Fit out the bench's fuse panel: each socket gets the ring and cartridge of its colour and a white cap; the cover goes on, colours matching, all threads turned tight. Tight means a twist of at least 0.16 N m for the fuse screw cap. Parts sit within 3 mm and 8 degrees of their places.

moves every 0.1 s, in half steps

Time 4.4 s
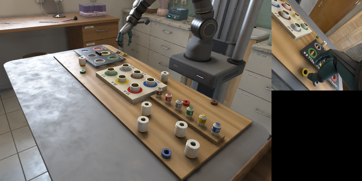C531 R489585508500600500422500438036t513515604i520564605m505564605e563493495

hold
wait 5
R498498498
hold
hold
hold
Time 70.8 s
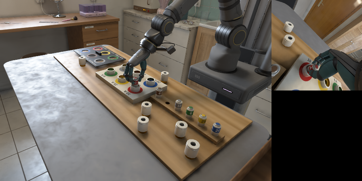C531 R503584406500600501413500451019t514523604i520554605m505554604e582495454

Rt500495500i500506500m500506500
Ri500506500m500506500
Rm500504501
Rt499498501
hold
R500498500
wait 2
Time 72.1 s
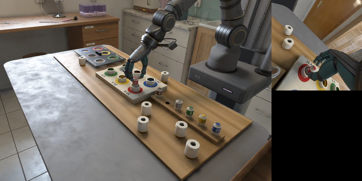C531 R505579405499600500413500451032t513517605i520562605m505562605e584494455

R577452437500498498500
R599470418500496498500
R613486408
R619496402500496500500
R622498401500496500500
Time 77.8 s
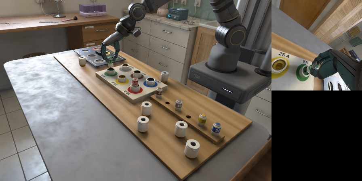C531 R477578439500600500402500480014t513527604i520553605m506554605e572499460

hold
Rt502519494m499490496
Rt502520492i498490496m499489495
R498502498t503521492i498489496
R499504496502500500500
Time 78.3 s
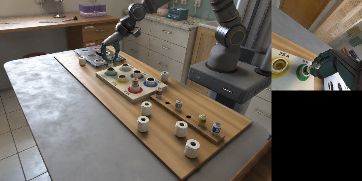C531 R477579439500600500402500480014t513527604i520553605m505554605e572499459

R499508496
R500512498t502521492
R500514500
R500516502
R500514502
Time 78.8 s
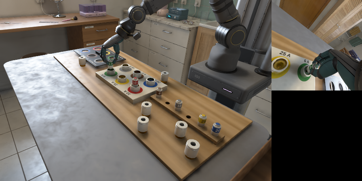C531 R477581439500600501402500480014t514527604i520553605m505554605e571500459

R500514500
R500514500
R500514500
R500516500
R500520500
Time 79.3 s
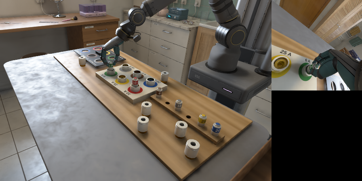C531 R477583439500600501402500480014t514527604i520553605m505554605e571501459

R500522500
R500522500
R500526502
R500526502
hold
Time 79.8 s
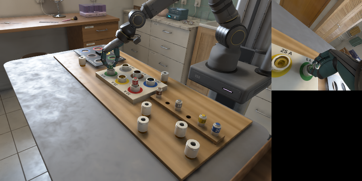C531 R477585439499600501402499480014t514527604i520553605m505553604e570501459

R500520500
hold
hold
R500508500t500517495i498492498m500493498
R500502500t500506498i499497499m500497499
R500500500t500499500i500501500m500501500
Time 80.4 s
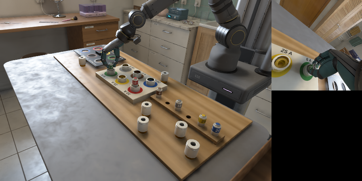C531 R477585439500600501402500480015t513526604i520554605m505554605e570501459

Rt500499500m500501500
Rt500499500i500502500m500502500
Rt500498500i500502500m500502500
Rt500493500i500506500m500506500
Ri500506500m500506500
Ri500504501m500504501
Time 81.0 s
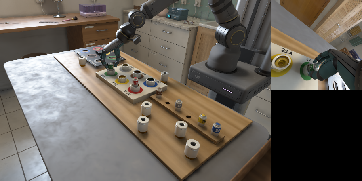C531 R477585439500600501402500480025t513521605i520558605m505559605e570501459

Rm500501501
hold
Ri500499500
R498498500
Rt499500500
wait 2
R500480500t500499500i500502500m500501500
R504460497498500500500
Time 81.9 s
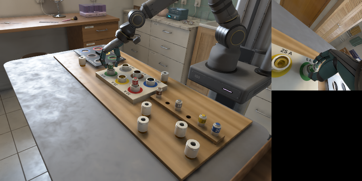C531 R477585439500600501402500480030t512518605i520561606m505561606e570501459

R521438480
R544428457498496500500
R574440427500494500500
R595460403500492500500
R611478389500492500500
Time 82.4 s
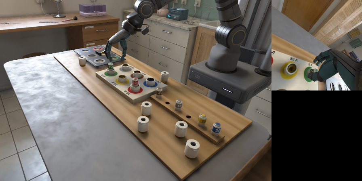C531 R485573430500600500402500478032t513517605i520562606m505562606e580495457

R615490386500492500500
R618494384500492500500
R618496382500492498500
R618496382500492498500
R618496382500492498500
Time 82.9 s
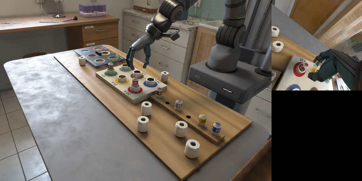C531 R506572410500600500404500473033t513517605i520562606m505562606e593491453

R618496384500492500500
R618496382498492500500
R618496382498492500500
R618496382498492498500
R618496382500492498500
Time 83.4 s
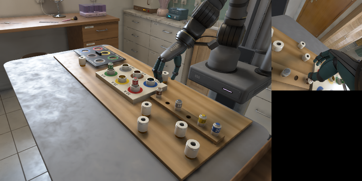C531 R530571385500600500405500468033t513517605i520562606m505562606e599490451

R618500384500492500500
R613510387500492500500
R604524396500492500500
R579538421
R551546450
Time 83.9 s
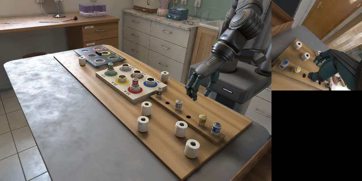C531 R551574364500600501407500463033t513517605i520562606m505562606e600493442

R525536477498498500500
R509522491
hold
hold
hold
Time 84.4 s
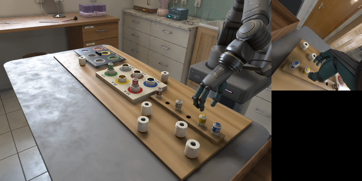C531 R554578361500600500407500462033t513517605i520562606m505562606e600494439

hold
R496510499t500501500i500498500m500499500
R496520499
R494534497
R494544497
R494548497
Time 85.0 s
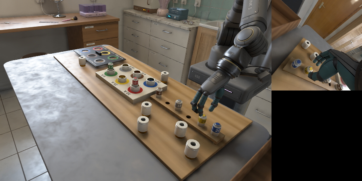C531 R554583360500600500407500462030t513518605i520561606m505561606e600495436

R496544499t500503500i500496500m500497500
R498534502t500505500i500494500m500494500
R498522502t500505500i500494500
Rt500505500i500494500m500494500
R498506500t500504500i500494500m500494500
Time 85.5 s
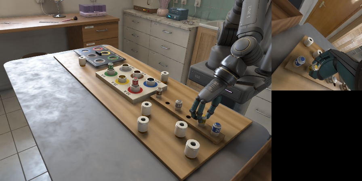C531 R554589360500600500407500462018t513523605i520554606m505554606e599497433

Rt500504500i500493500m500494500
Rt500501499i499497499m500499499
Rt501509498i499495498m500497498
Rt502517495i498492497m500494497
R500500502t502522492i498490496m500491496
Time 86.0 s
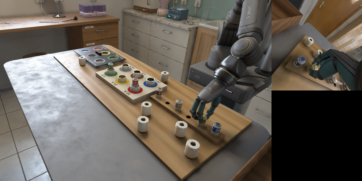C531 R554589360500600500407500462015t512524604i520551606m505552605e599497433

hold
R498496502i498488496m500490496
R498478502t503520493
R493456507
R470432526
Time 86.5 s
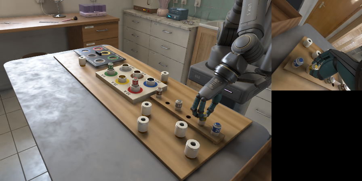C531 R553586360500600500407500462014t513525604i521551606m506552605e599496434

R443418555
R413424584500502498500
R392436603
R381454614
R376466619500502500500
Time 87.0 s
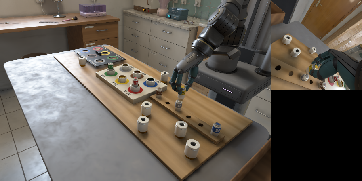C531 R536573377501600500407501463014t513525604i521551606m506552605e598491447

R373472623
R373476625502504502500
R371476625
R371478623
R371486623500502500500
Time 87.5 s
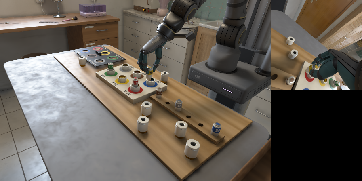C531 R512569400500600500406500465014t513525604i521551606m506552605e595490453

R371496623500502500500
R378516619
R389536609500502502500
R419554580
R449560550
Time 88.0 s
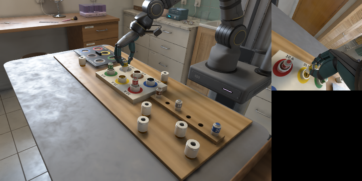C531 R491574421500600500406500466014t513525604i521551606m506552605e583494455

R475546523
hold
hold
R500504502
hold
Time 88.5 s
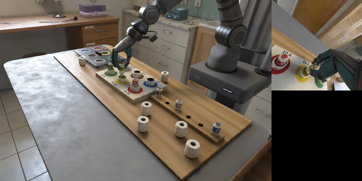C531 R489578422500600500406500466014t513525604i521551606m506552605e579496455

hold
Rt504521492i497487495
R500502500t504522492m499489495
R500504500t504523492
R500508500
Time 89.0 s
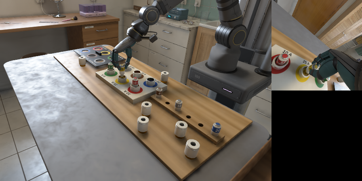C531 R490579423500600500406500466014t514525604i521551606m505551605e579496455

R500512500498500498500
R500514502
R500514502
R500514500500500500500
R500514500
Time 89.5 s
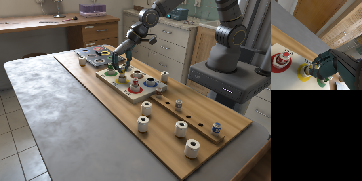C531 R490582423501600499406500466014t514525604i521551606m505551605e578496456

R500514500t501523491
R500514500
R500518500
R500520500
R500520500
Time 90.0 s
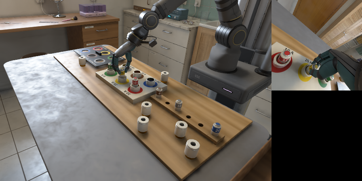C531 R490583423500600499406500466013t513525604i521551606m505551605e577497455

R500522500
R500526500
R500526500
hold
R500520500
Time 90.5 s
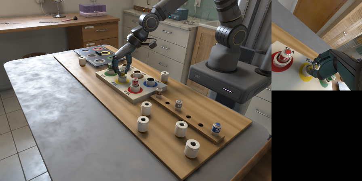C531 R490585423500600499406499466013t513525604i521551606m505551605e577497455

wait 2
R500510500t501518494i498491497m500492497
R500502500t500506498i499497499m500497499
R500500500t500499500i500501500m500501500
Rt500499500i500501500
Rt500499500i500502500m500502500
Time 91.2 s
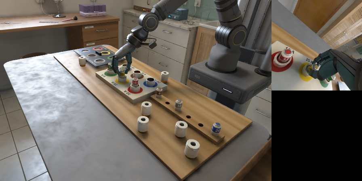C531 R490585422500600499406500466016t513523604i521552606m505552605e577497455

Rt500498500i500502500m500503500
Rt500495500i500507500m500506500
Rt500494500i499508500m500508500
Rt500497500m500506500
Ri499502499m500503500
hold
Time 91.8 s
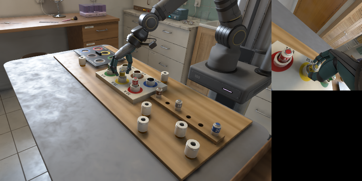C531 R490585423500600499406500466030t513518604i520560605m505561605e577497455

hold
hold
R500498502
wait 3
R498482500t500499500i500502500m500501500
R502466496
R520450484502498500500
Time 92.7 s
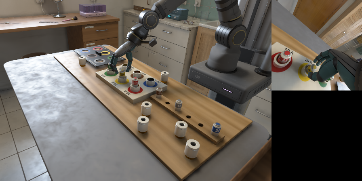C531 R490582422500600499406500466032t513517604i520562605m505561605e578497455

R546446468
R578458445502496500500
R602474428500494500500
R617488418500492500500
R624496415500492500500
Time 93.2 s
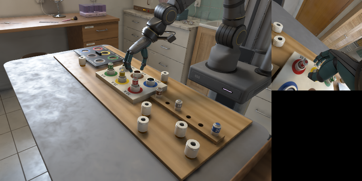C531 R506576411500600500407500463032t513517604i520562605m505562605e589492454

R622500417500492500500
R613504422
R588512439
R560520457498498498500
R533518476
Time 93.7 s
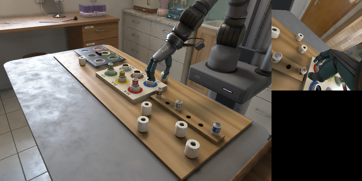C531 R524577399500600500408500460032t513517604i520562605m505562605e598490455

R513512490500498498500
hold
hold
hold
R498510500t500501500i500499500m500499500
R498522500t500505500m500498500
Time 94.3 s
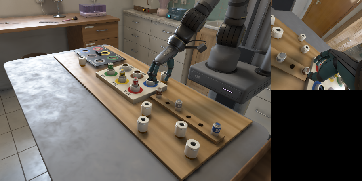C531 R525578398500600500409500459032t513517604i520562605m505562605e598490454

R498536500t500501500m500499500
R498544500t500505499i500499500m500498499
R498546500t500498500m501500500
R500544500t500501500m500498500
R500536500t500503501i500497501m500497501
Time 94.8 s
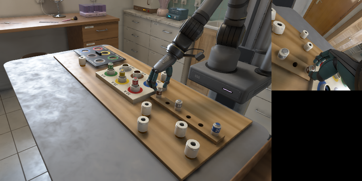C531 R525586398500600501409501459028t513520604i520561605m505560605e596491450

R500524500m500496501
Rt500504500i500496500m500496500
Rt500505500i500494500m500495500
Ri500494500m500495500
Rt499500500i500495500m500499500
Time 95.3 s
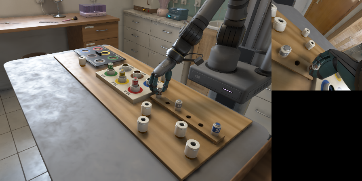C531 R525589397500600500409500459017t513524605i520555606m505554606e595492448

Rt500502499i500499499m500499499
Rt500510497i499497499m500496498
Rt502518494i499494498m500492497
Rt502519494i499492498m500491497
R498498500i499491497
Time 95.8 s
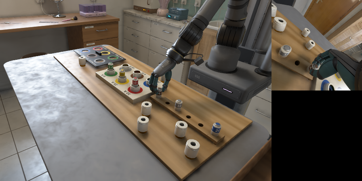C531 R525589397500600500409500459015t513526604i520554605m506554605e595492448

R498484500m499491496
R495466505
R487444527500504500500
R471430553500506500500t501513496i498494498m500493497
R455434583500510500500
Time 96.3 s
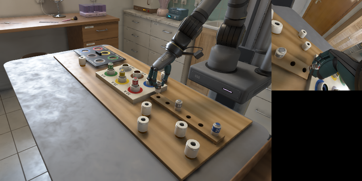C531 R524583400500600500408500461014t513526604i520553605m505553605e597490452

R442446608500510500500
R434462625500512500500i499493498
R431474632500512500500
R431486630500512500500t501516495i499492498m500492497
R436496621500512502500t501517494i499491497m500491497
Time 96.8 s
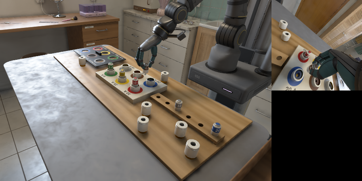C531 R512575422501600500405500468015t513526604i520554605m505553605e598489460

R450512594t502519493i498490497m499490496
R466524562500506500500m499490496
R482524534
R492518515502502500500t501516495i499492498m500492497
Rt501513496i499493498m500493497
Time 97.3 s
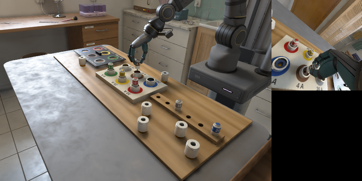C531 R506578435500600500404500472014t514526604i520554605m505553605e594490460

hold
hold
hold
R500500498498500500500t501515495i499492497
R501502496
